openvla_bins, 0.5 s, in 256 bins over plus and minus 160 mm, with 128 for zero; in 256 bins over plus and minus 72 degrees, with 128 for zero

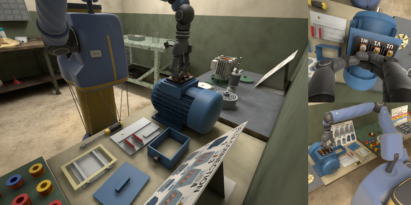R 119 -129 753, -2 86 51, 56 -41 72, 0, tips 0 -11 159, 15 0 156, -15 13 161. Camera 534, 2 -86 -51

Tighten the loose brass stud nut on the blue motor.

130 127 129 127 164 150 0 128 129 129 128 128 128 128 127 127
